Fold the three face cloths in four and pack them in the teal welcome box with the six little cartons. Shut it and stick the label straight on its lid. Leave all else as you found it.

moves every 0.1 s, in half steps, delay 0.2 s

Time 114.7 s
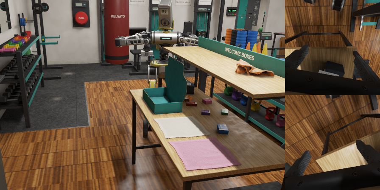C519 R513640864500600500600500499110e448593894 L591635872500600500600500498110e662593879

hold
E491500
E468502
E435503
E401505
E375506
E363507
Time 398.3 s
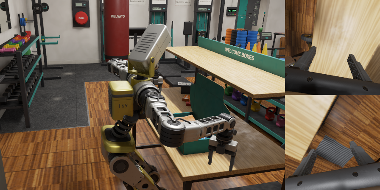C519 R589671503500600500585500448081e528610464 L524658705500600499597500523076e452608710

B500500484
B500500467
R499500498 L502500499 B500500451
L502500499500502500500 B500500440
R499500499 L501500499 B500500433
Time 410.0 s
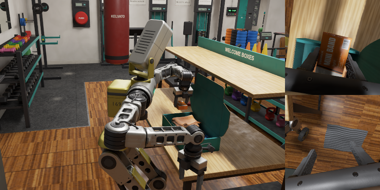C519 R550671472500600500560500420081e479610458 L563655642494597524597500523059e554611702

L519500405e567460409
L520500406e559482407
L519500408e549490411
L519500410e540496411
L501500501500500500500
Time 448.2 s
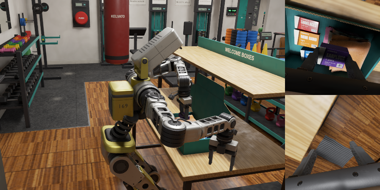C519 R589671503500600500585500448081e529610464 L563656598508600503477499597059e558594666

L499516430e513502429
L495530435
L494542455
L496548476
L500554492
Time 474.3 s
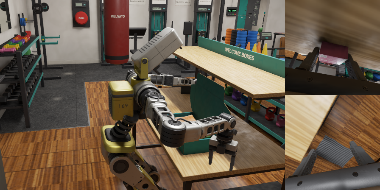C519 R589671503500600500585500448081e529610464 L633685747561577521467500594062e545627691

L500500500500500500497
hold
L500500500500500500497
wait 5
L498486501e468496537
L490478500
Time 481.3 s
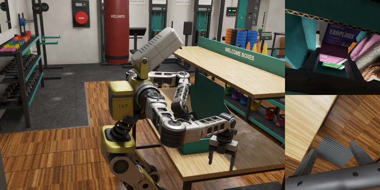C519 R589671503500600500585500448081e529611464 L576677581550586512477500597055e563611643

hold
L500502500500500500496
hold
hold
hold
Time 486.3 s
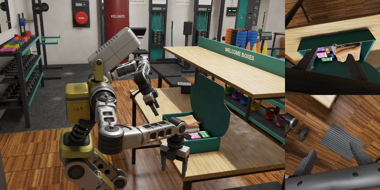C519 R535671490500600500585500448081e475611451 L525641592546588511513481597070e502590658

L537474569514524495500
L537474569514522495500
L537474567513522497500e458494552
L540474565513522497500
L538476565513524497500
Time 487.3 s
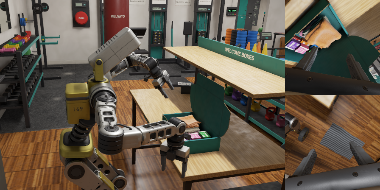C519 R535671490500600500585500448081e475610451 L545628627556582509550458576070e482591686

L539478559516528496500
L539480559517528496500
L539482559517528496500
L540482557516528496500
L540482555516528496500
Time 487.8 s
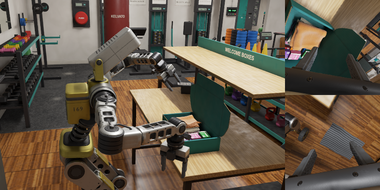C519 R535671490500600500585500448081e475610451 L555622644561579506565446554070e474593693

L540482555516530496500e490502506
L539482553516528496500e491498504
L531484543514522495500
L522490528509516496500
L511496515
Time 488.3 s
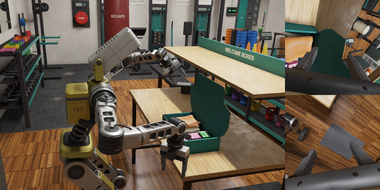C519 R535671490500600500585500448081e475611451 L566617659564577500574438527070e471594695

L503500505502502499500
hold
hold
L500500500 E500498
E500482
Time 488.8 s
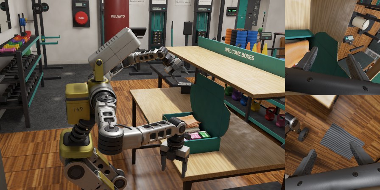C519 R535671490500600500585500448081e475611451 L569616662566575499574436519070e471595695

E500455
E500429
E500418
E500432
hold
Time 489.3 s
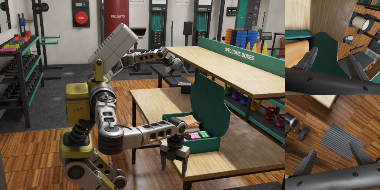C519 R535671490500600500585500448081e475611451 L569616662566575499574436519070e471595695

hold
hold
hold
hold
hold
hold
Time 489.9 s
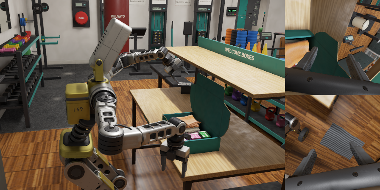C519 R535671490500600500585500448081e475611451 L569616662566575499574435519070e471595695

hold
R501498506502500499500
R504498517509500498500
R509494531515498498500
R512490544519498497500
R513486557526498494500
R516478570532498494500
R519470581539500493500
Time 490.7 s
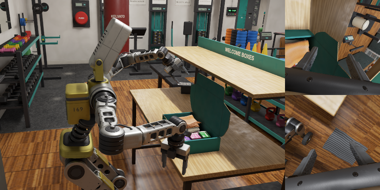C519 R537670496502600510586504449081e476611451 L569616662566575499574436519070e471595695

R521458590545500493500
R521446598549502492500
R524432603554504491500
R526416603558506492500
R529400602562508492500
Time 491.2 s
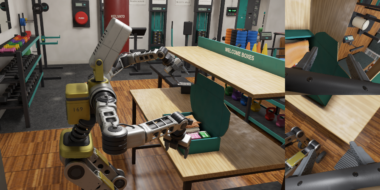C519 R542658521509587549586518453081e480611452 L569616662566575499574435519070e471595695

R530386596565512493500
R532372586567516496500
R537360575568518498500
R541356560569522503500
R546354540570526507500
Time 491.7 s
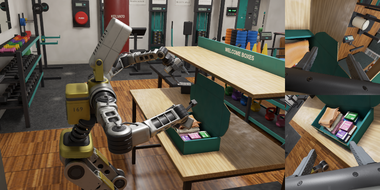C519 R550633544519550584584536459081e483611453 L569616662566575499574436519070e471595695

R550356523569528511500
R554366505566530516500
R560380490562532524500e519490507 Le500502500
R561396478558534531500e518488509
R563418470553534536500
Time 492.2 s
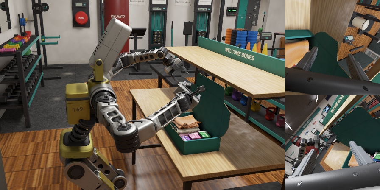C519 R562595554540496592571565472081e489610455 L569616662566575499574436519070e471595695

R560444467548532541500
R558464465543530543500e519492507
R551484469536528548500e520498509
R544512474528526554500
R531526481523522555500
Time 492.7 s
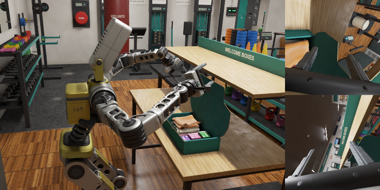C519 R578575546570476568538592493081e494607457 L569616662566575499574435519070e471595695

R517538488517518556500
R507550496511514556500
R496562499503512554500
R488572497493510552500
R483578492486508550500
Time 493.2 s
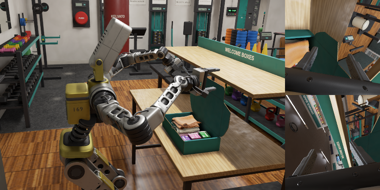C519 R585583542586506550489599508081e498605459 L569616662566575499574435519070e471595695

R478578488480506547500
R470570488478502540500
R466562488479500536500
R466554489479498534500
R467544492483496529500
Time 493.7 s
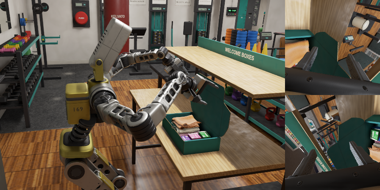C519 R580603540577548541448585498081e501603461 L569616662566575499574436519070e471595695

R469534492486494523500
R471528493489496520500
R477520494490496516500
R484512498493498511500
R492506498497498505500
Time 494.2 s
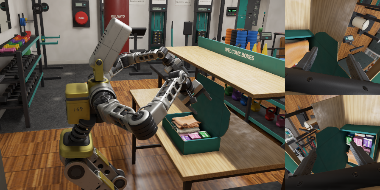C519 R571614537561571534429569484081e502602462 L569616662566575499574435519070e471595695

hold
hold
hold
R517500506500502500497
R535500515
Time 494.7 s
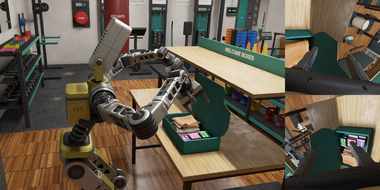C519 R569616537557575533426564481081e502601462 L569616662566575499574436519070e471595695

R550500523
R560500525500500500496
R564500526
R566500526
R565500528
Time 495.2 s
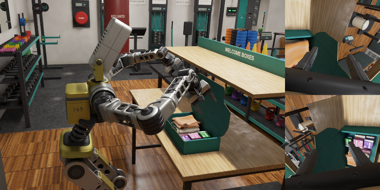C519 R581616542557576532425564481074e509600468 L569616662566575499574435519070e471595695

R562500525500500498497
R549498520
R534498514
R517498506
R506500501
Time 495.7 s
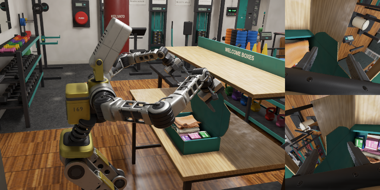C519 R596615548557575533426564481071e519599478 L569616662566575499574435519070e471595695

hold
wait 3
R498498501
hold
hold
hold
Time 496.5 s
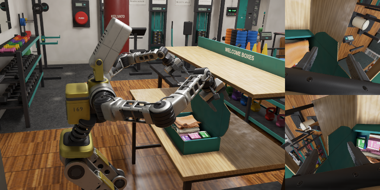C519 R597615549557575533426565481071e521599480 L569616662566575499574436519070e471595695

R505512505 L509510496
R512524511 L518524492
R518536517500502500500 L527536490
R522540520 L531540491500502500500
R522540520 L532540494500502500500
R522538518 L532538496
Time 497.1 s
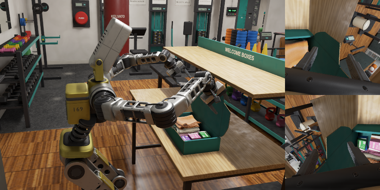C519 R600621551558575532426565482071e522600482 L573621661566575499574436519070e474597694

R525536516e514504520 L531536499
R525536514 L529534499
R525532514 L529534501
R524530512 L527530498e520506486
R518522509 L521524499
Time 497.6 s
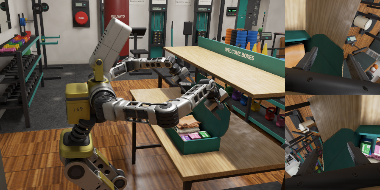C519 R606631556558575532426565482071e525602486 L581631660566575498574436518070e480601691

R513516505 L513514499
L506508501
hold
R500500500
hold
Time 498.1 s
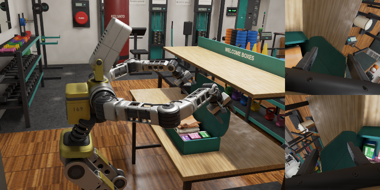C519 R610635558558575532426565482071e528605490 L585636660566575498574436518070e483602689

R498500500500502500497 L498498500500500500497
R490500498 L490498498
R481500495500500500495 L479500495500500500496
R469500490 L468500494
R464500489500500500492 L463500493500500500496
R461500490 L461500492
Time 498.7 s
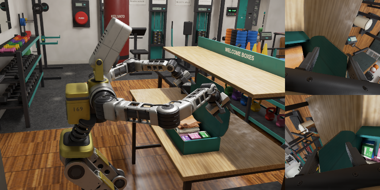C519 R608635557558575532426565482063e527605488 L583636659566575498574436518064e481602690

R459502490500500502491 L461502490500500502496
R459502490 L459502490
R461506490500500500490 L459504490500500500496
R461508490 L461508490
R461512490500498502489 L461512490500500500496e476496513
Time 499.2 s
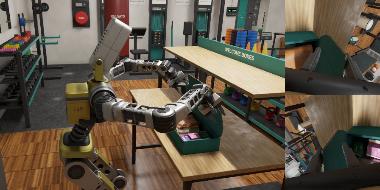C519 R598635555558575532426564482046e522605481 L573636657565576498575436518056e475602694

R461514490 L463516491
R463516491500500500492 L465514491500500500496
R471514493 L471514493
R480512497 L481510495500500502496
L490506498
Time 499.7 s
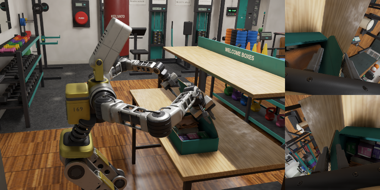C519 R587638552558575532426565482018e517607474 L563639655566575499574435518044e468603698

R498502500 L498502500500502500496
hold
R500500500 L500502500500500500496
hold
L500502500500500500496
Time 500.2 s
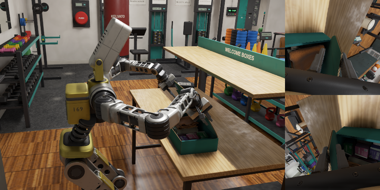C519 R585640552558575532426565482018e516607473 L560640654566575498574436518036e467603699

hold
L500500500500500500496
hold
L500500500500500500496
hold
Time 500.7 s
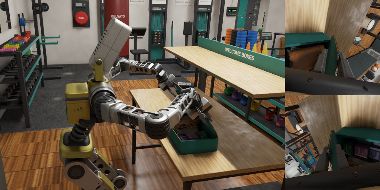C519 R585640551558575532426564482018e516607473 L560640654566575498574436518025e467603699

L500502500500500500496
hold
R500500500500500500496 L498502500500500500496
R498500500500502502500 L500500500499500504500
R494500499499504506494e501488502 L502500500499502506496
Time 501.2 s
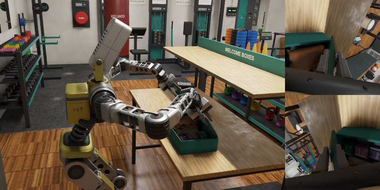C519 R585640552558575532426565482018e516607473 L560640654566575498574436518018e467603699

R492498500500504508500 L504498501497502505500
R490498498500506508500 L504500501497502505500
R492500498
L502498500500500502500
hold
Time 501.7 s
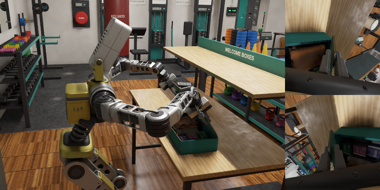C519 R583639551555578530422561485011e516606474 L561640654562578496577439519011e468603698

R500500500500500500489 L500498500500500500489
hold
hold
hold
hold
